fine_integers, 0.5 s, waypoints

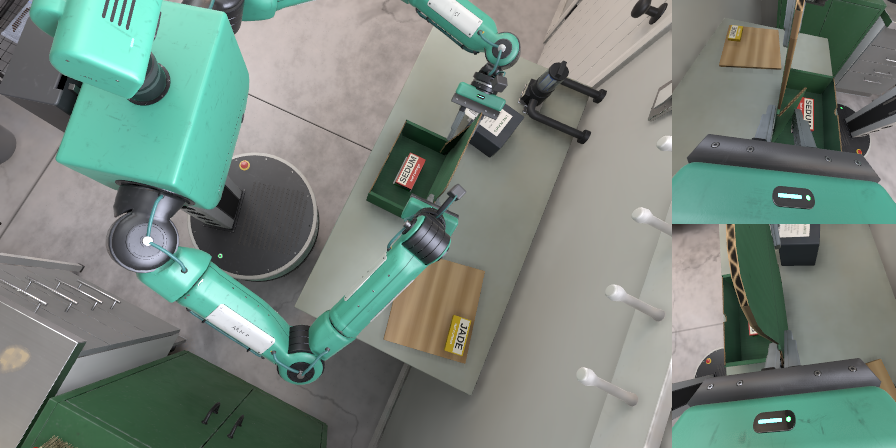R 613 -7 172, 17 61 -77, 97 -25 1, 3. L 648 160 171, -19 -81 -56, -97 24 -2, 26. Base. Camera 433 -272 1046, -4 18 -98, 98 21 0
61294,-733,17194,-20776,-16137,-7512,268,64834,15970,17058,13940,-17977,7593,2602,0,0,0

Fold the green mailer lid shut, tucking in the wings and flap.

61144,-836,17295,-20715,-16206,-7481,2269,64862,16014,17045,13957,-17968,7603,2,17,6,2
